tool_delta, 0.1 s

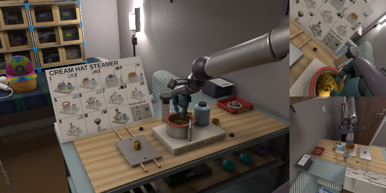R 124 465 897, 4 100 2, -44 0 90, 10, tips 15 30 125, 15 64 126, 6 44 72, -10 41 65, -22 39 59. Base. Camera 586, -1 40 92, 100 2 0

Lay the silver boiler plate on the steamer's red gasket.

R499500471500500500500t500500500i500500500m500500502r500500500l500500499 B500500500
